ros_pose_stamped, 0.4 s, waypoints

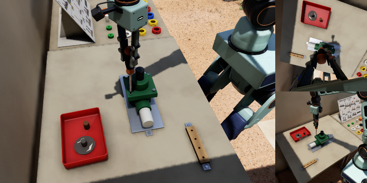R 524 -4 261, 0 0 -100, 33 -94 0, 28. Base. Camera 726 516 717, -27 -62 -74, -92 40 1
pose: {position: {x: 0.5240, y: -0.0039, z: 0.2612}, orientation: {x: -0.986, y: -0.169, z: 0.002, w: 0.001}}
gripper: {position: 0.0284}
base: {forward: 0.0000, left: 0.0000, turn_left: 0.000}

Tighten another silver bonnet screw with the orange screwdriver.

pose: {position: {x: 0.5233, y: -0.0044, z: 0.2592}, orientation: {x: -0.997, y: -0.082, z: 0.002, w: 0.001}}
gripper: {position: 0.0000}
